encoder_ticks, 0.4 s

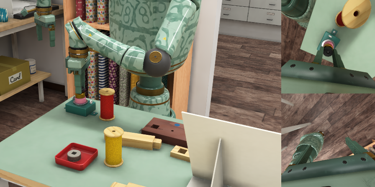R joints -23 108 -5 132 -119 63 -148, 295 -383 940, 0 0 -100, 0 -100 0, 110. L joints 46 19 -59 105 98 -138 -110, 394 72 891, 0 0 -100, 75 66 0, 29. Torso joints 372. Base. Camera 1044 1181 1432, -59 -70 -40, -77 63 3
1787,3277,1993,3550,699,2769,369,110,2568,2264,1375,3247,3168,478,793,29,372,0,0,2048

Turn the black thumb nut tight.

1782,3277,1997,3548,699,2769,369,110,2541,2244,1413,3240,3169,430,258,0,373,0,0,2048
